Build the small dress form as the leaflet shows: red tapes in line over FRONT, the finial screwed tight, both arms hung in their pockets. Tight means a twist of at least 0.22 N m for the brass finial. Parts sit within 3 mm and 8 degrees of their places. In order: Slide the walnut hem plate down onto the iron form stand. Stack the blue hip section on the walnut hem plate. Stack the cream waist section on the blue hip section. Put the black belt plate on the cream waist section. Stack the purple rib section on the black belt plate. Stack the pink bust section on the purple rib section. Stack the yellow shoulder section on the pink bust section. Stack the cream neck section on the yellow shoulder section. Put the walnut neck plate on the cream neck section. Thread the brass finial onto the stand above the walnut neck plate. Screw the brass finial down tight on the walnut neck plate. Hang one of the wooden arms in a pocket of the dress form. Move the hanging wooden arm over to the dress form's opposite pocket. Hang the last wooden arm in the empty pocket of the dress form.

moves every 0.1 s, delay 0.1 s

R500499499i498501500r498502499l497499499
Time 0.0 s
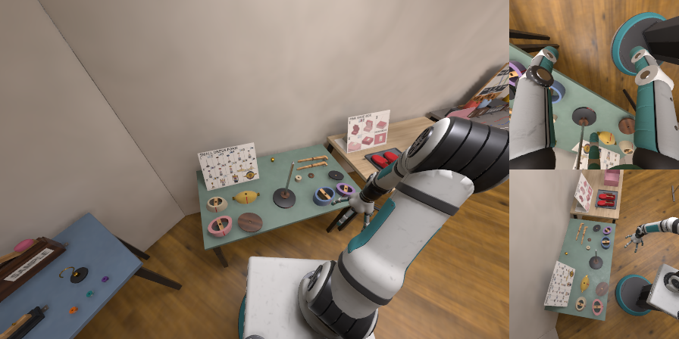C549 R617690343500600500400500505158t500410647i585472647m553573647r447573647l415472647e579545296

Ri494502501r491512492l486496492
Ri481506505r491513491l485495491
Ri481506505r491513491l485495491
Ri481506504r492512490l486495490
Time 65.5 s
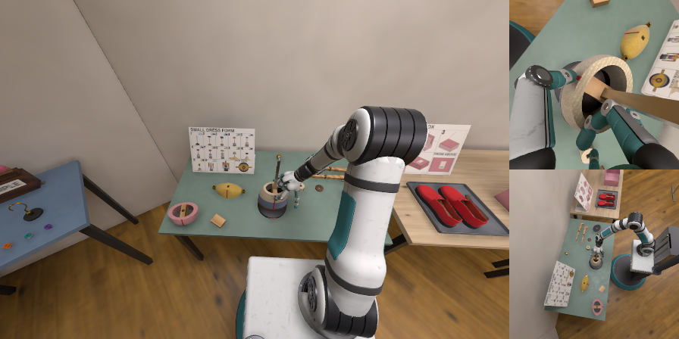C549 R530681372449586507532511594139t500446645i481506594m534550654r431595629l388464629e554545308

R499502498t500475498i497501499m506505497
Rt500474496i496502498m506505497
Rt500495500i497501498m505505497
Rt500507502i500500499m501502498
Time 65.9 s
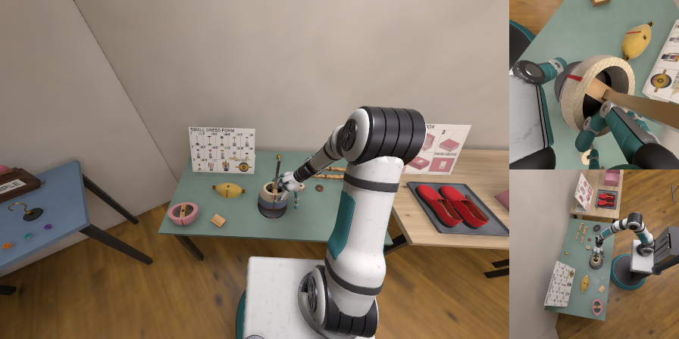C549 R530682371450586507532511594158t500422644i479507593m539554652r431595629l388464629e554545308

Rt500510503i502499501m500501498
Rm500501498
Ri502499501m501501498
Ri502499501m501500498
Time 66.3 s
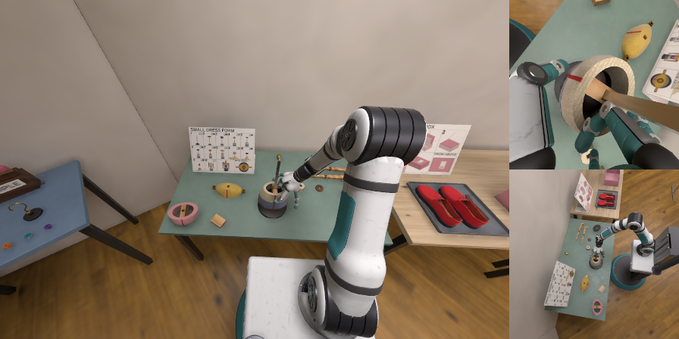C549 R530682371450587507532511594155t500430646i479507592m540556649r431595629l388464629e554545307

Ri503499502
Rt500501500i503499503
Ri503499504
R500498499i502499505
R500490499i501500505
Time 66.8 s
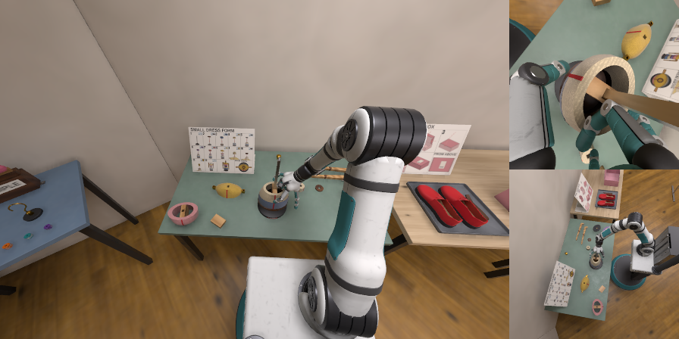C549 R530682371450586507532511594155t500431646i481506593m541556647r431595629l388464629e554545307

R500481499i500500505
R503472500501498499500i500501503
R509469500502494498500i499501500
R523477503505488495500i499501497
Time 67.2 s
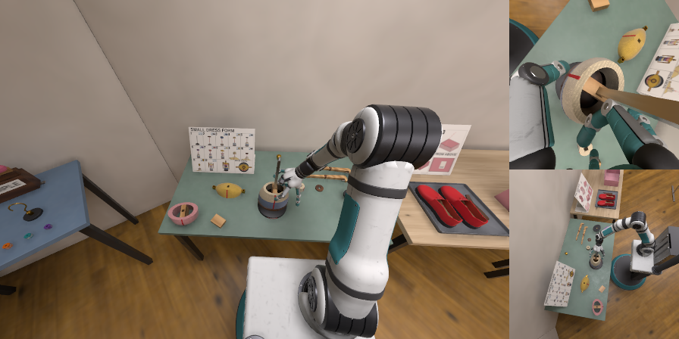C549 R531674371451587507530510595155t500431646i481507597m541556647r431595629l388464629e553542303

R535490505508481493500i499500496
R545502506509474492500
R551509507510470491500m500500499
R553513507509468491500
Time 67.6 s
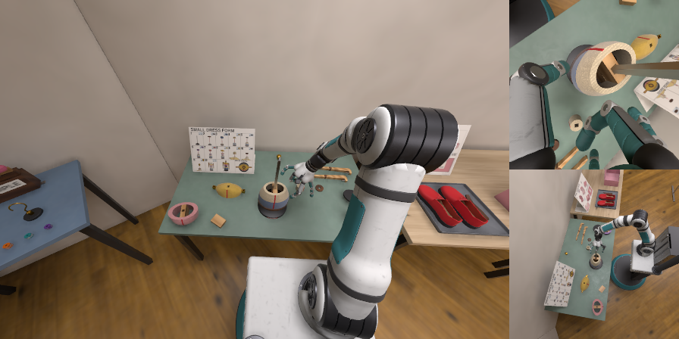C549 R547671374458591503499496600155t500431646i480507593m541556647r431595629l388464629e557541301

R553514507508468491500
R552514507507467492500
R552514507507467492500
R552515507506467492500
